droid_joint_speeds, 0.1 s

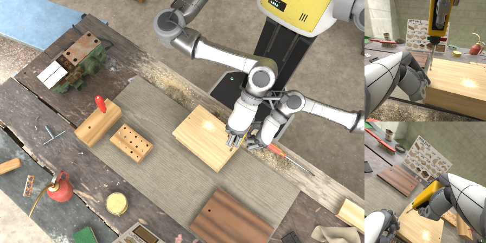R joints 74 20 -72 112 38 -98 94, 578 113 1077, 1 2 -100, 100 9 1, 35, tips 14 25 133, 27 76 135, 7 77 135, -11 47 60. L joints 22 49 -68 128 -17 -68 128, 521 123 929, 34 -53 -78, -89 -45 -9, 0, tips 22 -48 87, 20 -43 130, 6 -47 81, -11 -43 72. Torso joints 815. Base. Camera 999 182 2055, -33 -23 -92, -61 79 2

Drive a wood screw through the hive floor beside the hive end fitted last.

[-0.01, 0.00, -0.01, -0.01, -0.02, 0.02, 0.00, 0.80, 0.000, 0.000, 0.000, 0.000, 0.000, 0.000, 0.000, 0.000, 0.000, 0.000, 0.000, 0.000, 0.00, 0.00, 0.00, 0.00, 0.00, 0.00, 0.00, 1.00, 0.000, 0.000, 0.000, 0.000, 0.000, 0.000, 0.000, 0.000, 0.000, 0.000, 0.000, 0.000, -0.001, 0.000, 0.000, 0.00]
